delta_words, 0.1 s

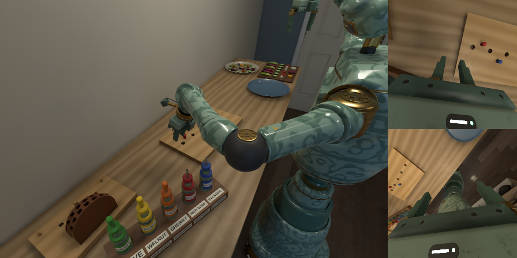R 496 191 1016, 0 100 0, 93 0 36, 110. L -72 496 603, -24 95 19, 61 0 79, 31. Base. Camera 653, -1 61 79, 100 2 0

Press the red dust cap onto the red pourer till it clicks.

R right 0 L right 4 down 21 away 49 ccw 7 B500500500
